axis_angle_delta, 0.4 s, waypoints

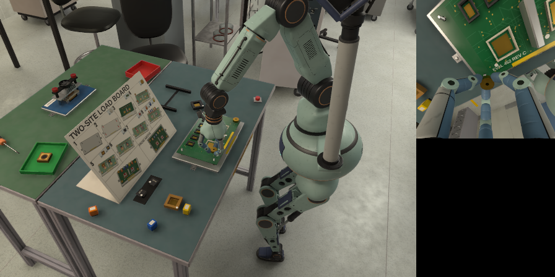R 327 233 81, 0 -1 -100, -95 -30 1, 18, tips 0 -15 145, 17 9 146, -15 9 145. Base. Camera 160 1122 987, 15 -71 -68, -98 -21 1

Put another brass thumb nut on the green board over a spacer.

position: -0.6 0.7 -0.6; rotation: 0.04 0.03 1.00 5.5; gripper: 0.4; thumb: 0.1 2.0 -1.1; index: -2.9 -1.6 -2.0; middle: 2.6 -1.3 -1.6
base: 0.0 0.0 0.0
